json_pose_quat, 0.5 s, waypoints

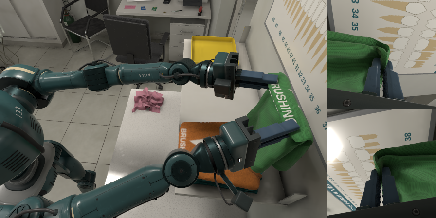R 808 -74 1511, 92 31 22, 24 0 -97, 6. L 809 47 1511, 90 -37 22, -24 -1 97, 6. Base. Camera 593 -281 1813, -4 62 -78, 100 6 0
{"right": {"position": [0.808, -0.074, 1.511], "rotation": [0.617, -0.520, 0.343, -0.481], "gripper": 0.006}, "left": {"position": [0.809, 0.047, 1.511], "rotation": [0.626, 0.535, 0.322, 0.467], "gripper": 0.006}, "base": [0.000, 0.000, 0.000]}

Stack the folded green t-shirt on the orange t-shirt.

{"right": {"position": [0.732, -0.073, 1.415], "rotation": [0.559, -0.584, 0.436, -0.396], "gripper": 0.004}, "left": {"position": [0.735, 0.049, 1.415], "rotation": [0.566, 0.600, 0.412, 0.386], "gripper": 0.004}}
